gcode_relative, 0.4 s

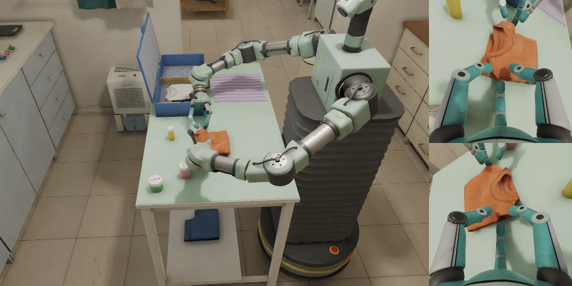R 579 -72 894, -5 80 -60, 59 -46 -66, 35, tips 0 -25 146, 22 12 146, -22 13 147. L 584 99 894, -6 -80 -60, -60 -45 66, 34, tips 0 26 147, 21 -12 147, -22 -12 146. Base. Camera 577 1143 1855, -3 -75 -66, -100 5 -1

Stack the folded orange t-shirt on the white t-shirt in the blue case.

T1 G91 G1 X-0.6 Y-1.7 Z5.7 A-2.4 B-3.9 C3.8 S34.7
T2 G91 G1 X-0.6 Y1.9 Z5.7 A2.3 B-4.0 C-3.6 S34.4
